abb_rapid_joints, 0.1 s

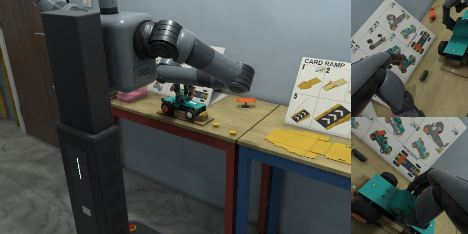R joints 42 46 -81 132 10 -91 94, 416 -27 97, 0 -2 -100, 100 2 0, 42, tips 17 18 123, 26 77 124, 6 77 125, -14 43 56. L joints 94 102 -132 144 20 -28 69, 429 212 151, 1 1 -100, -88 48 -1, 96, tips 19 28 115, 31 -128 111, 6 -133 117, -21 -134 106. Torso joints 694. Base. Camera -785 -938 673, 71 57 -41, 61 -79 -4
T_ROB_R: MoveAbsJ [42.4,46.1,-81.4,132.4,9.6,-90.9,93.8], vmax, fine, tool0;
T_ROB_R: g_MoveTo 42.2;
T_ROB_R: Set_thumb [16.7,18.2,123.4];
T_ROB_R: Set_index [26.3,77.0,124.3];
T_ROB_R: Set_middle [5.6,76.8,124.6];
T_ROB_R: Set_ring [-13.6,43.0,56.3];
T_ROB_L: MoveAbsJ [93.7,101.7,-132.5,143.6,20.0,-27.7,69.1], vmax, fine, tool0;
T_ROB_L: g_MoveTo 96.0;
T_ROB_L: Set_thumb [18.6,27.8,115.2];
T_ROB_L: Set_index [31.5,-128.0,111.3];
T_ROB_L: Set_middle [5.6,-133.1,116.6];
T_ROB_L: Set_ring [-20.8,-134.1,106.5];
Set_torso [693.8];
Set_base [0.0,0.0,0.0];

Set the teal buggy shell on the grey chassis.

T_ROB_R: MoveAbsJ [42.5,46.1,-82.4,131.6,9.0,-90.0,94.5], vmax, fine, tool0;
T_ROB_R: g_MoveTo 27.2;
T_ROB_R: Set_thumb [19.5,44.2,117.3];
T_ROB_R: Set_index [25.4,63.6,122.2];
T_ROB_R: Set_middle [5.6,63.1,121.2];
T_ROB_R: Set_ring [-13.5,43.1,56.3];
T_ROB_L: MoveAbsJ [93.7,101.7,-132.5,143.6,19.8,-27.7,69.3], vmax, fine, tool0;
T_ROB_L: Set_thumb [18.6,28.6,115.3];
T_ROB_L: Set_index [31.7,-127.4,111.8];
T_ROB_L: Set_middle [5.6,-133.0,116.8];
T_ROB_L: Set_ring [-20.4,-134.1,106.4];
